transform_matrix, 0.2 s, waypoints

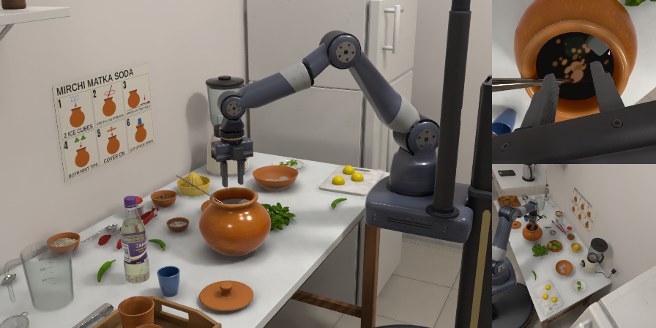R 487 372 206, 2 1 -100, -60 -80 -2, 37. Base. Camera -329 1737 817, 46 -82 -33, -87 -48 -3
matrix: 0.800 -0.600 0.016 0.487 -0.600 -0.800 0.007 0.372 0.008 -0.015 -1.000 0.206; gripper: 0.037
base: 0.000 0.000 0.000

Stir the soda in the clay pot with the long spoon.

matrix: 0.920 -0.375 0.114 0.499 -0.381 -0.924 0.035 0.378 0.092 -0.076 -0.993 0.257
